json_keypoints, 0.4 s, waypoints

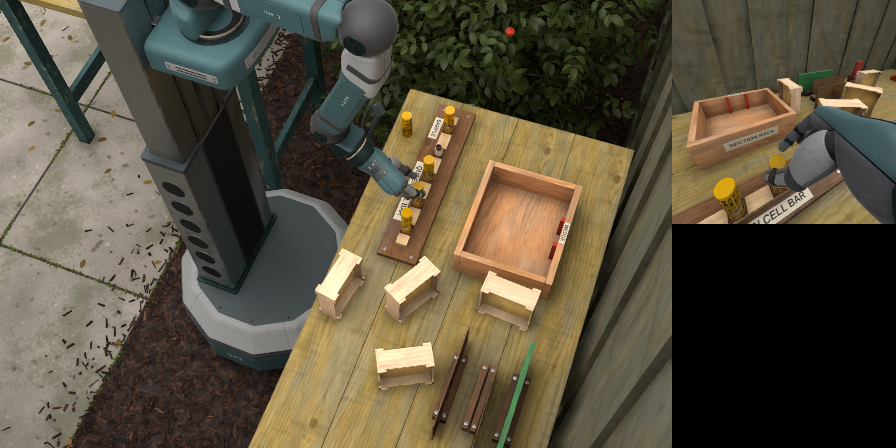R 474 -12 108, 47 44 -77, 68 -73 0, 19, tips 15 23 125, 15 70 125, 7 43 67. Camera 800 -906 1662, -25 42 -87, 92 39 -8
{"arm": {"points": [418.1, -64.5, 200.2, 461.1, 1.9, 107.9, 487.4, -26.4, 108.0], "thumb": [14.8, 22.8, 124.8], "index": [15.3, 69.6, 125.5], "middle": [7.1, 43.2, 67.0]}}

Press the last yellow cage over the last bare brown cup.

{"arm": {"points": [404.7, -38.4, 223.0, 440.7, 32.8, 130.6, 473.5, 2.2, 130.7], "thumb": [14.8, 18.6, 124.8], "index": [15.3, 74.5, 125.5], "middle": [6.2, 43.2, 72.9]}}
